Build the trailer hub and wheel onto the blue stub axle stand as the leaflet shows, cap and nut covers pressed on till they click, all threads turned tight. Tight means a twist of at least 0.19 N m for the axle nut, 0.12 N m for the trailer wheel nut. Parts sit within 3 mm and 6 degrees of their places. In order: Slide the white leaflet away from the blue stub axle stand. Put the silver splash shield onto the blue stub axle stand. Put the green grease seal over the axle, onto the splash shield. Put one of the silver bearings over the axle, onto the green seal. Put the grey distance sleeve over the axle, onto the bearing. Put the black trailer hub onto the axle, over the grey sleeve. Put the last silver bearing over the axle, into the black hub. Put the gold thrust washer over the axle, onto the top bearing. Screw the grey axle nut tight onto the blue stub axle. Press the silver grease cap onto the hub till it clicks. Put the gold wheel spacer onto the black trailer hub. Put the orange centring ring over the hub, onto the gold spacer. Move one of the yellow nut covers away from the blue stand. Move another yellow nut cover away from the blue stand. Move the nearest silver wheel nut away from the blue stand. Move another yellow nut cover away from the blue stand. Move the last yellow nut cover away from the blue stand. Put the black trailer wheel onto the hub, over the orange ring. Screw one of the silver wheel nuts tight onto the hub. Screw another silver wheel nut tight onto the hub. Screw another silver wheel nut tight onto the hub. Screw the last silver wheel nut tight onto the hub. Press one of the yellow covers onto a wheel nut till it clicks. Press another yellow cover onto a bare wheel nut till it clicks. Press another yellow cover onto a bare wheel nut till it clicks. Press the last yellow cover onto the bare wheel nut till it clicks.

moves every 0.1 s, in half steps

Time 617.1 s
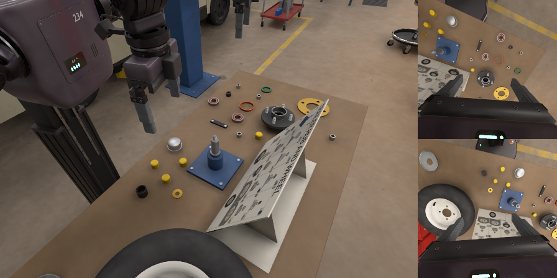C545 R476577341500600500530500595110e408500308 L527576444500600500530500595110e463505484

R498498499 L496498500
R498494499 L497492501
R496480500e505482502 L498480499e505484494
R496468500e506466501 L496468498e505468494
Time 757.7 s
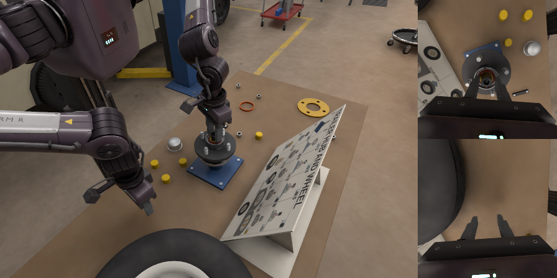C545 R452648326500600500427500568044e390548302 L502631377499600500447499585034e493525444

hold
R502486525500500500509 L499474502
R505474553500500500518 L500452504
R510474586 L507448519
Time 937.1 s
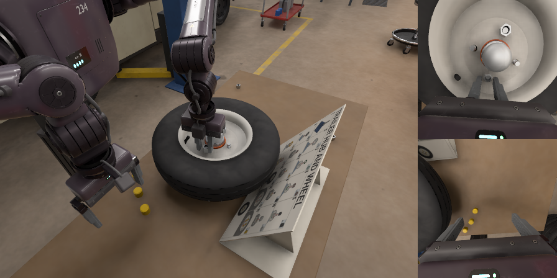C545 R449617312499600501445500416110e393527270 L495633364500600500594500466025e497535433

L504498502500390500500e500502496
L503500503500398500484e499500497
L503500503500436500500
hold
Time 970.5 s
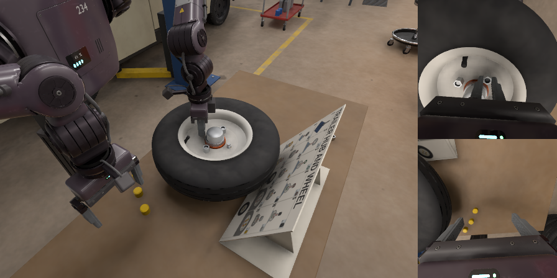C545 R449617313499600501445500416110e392527271 L492632383500600500503500600018e490512440

hold
hold
hold
L498496504500494500500
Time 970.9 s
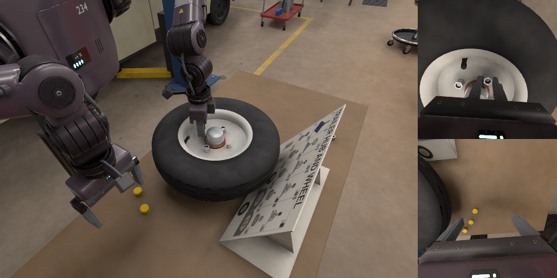C545 R449617312499600501445500416110e392527271 L492632383500600501507499600023e490512439

L498492504500464500500
L498488504498430499500
L498490505498404499500
L495496506500390500500
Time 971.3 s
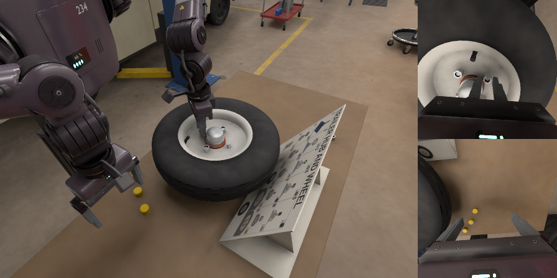C545 R449617313499600501445500416110e393527271 L491630384500600500461500592023e492515443

L494500504500384500500
L497500501500382500500e513526510
L499498502500382500500
L498498504500382500500
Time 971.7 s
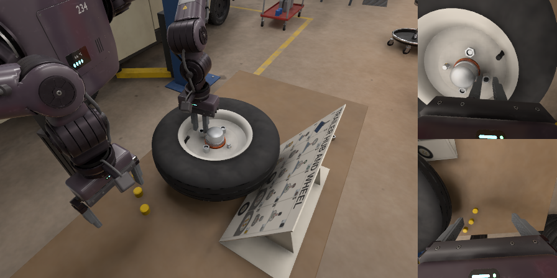C545 R449617312499600501445500416110e393527271 L491630384500600500404500528023e495521447

L498500504500382500500
L499500502500382500500e509526509
L499500502501384498500
L497498501501384498500
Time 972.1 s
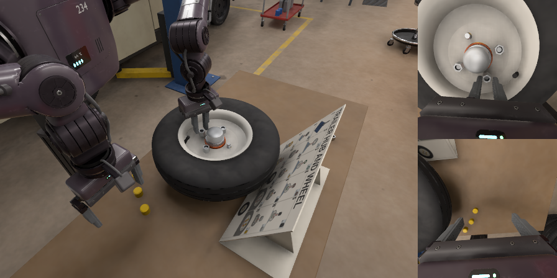C545 R449617313499600501445500416110e393527271 L491630384500600500418500443023e497527449

L497498503500382500500
L498500504498382499500e505524509
L498500504500382500500
L499498502500382500500e503516499
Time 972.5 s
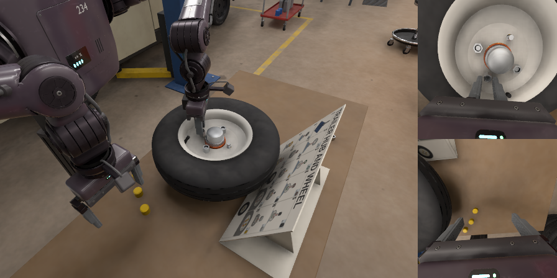C545 R449617313499600501445500416110e393527271 L491630384500600500494500400023e498533452

L499500502500384500500e500500496
L499500502500384500500
L499498502500382500500e499494497
L498498504500382500500
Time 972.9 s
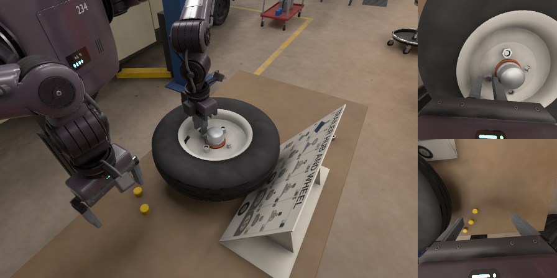C545 R449617313499600501445500416110e392527271 L491630384500600500574500432023e498533452

L498498504500382500500e500502496
L498500504500382500500e500498496
L502500501500382500500
L503500499500390500500e499496493
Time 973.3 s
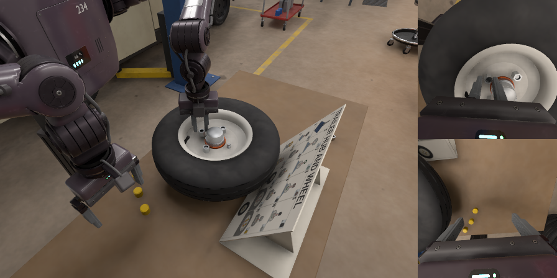C545 R449617313499600501445500416110e393527271 L491630384500600500599500515023e499534452

L502504501500432500500
L499506502500476500486
hold
hold
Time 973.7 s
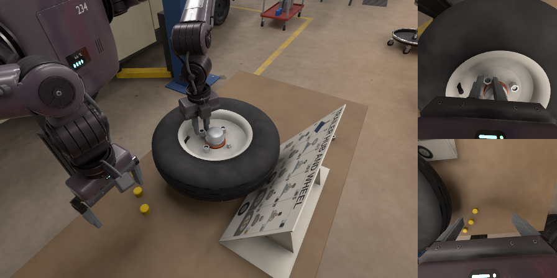C545 R449617312499600501445500416110e392527271 L492632383500600500590500544023e498533451

hold
hold
hold
hold
hold
